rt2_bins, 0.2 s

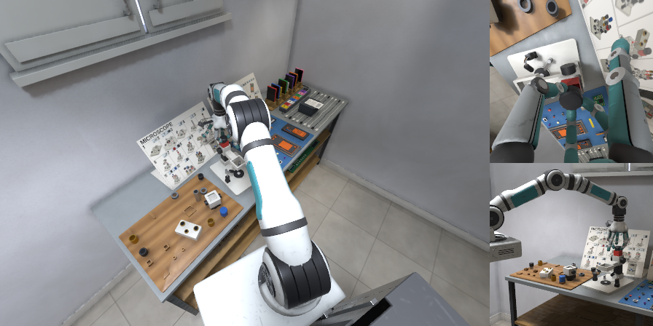R 750 -127 205, -2 0 -100, 57 -82 -1, 34, tips 0 -24 146, 95 -30 143, 15 20 146, -15 21 147, -99 -32 140. Base. Camera 13 149 904, 58 -31 -75, -48 -88 0

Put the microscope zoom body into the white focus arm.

0 127 128 128 127 127 49 223 128 128 128 128 128 128 128 128 128 127 127 128 133 130 131 128 128 128
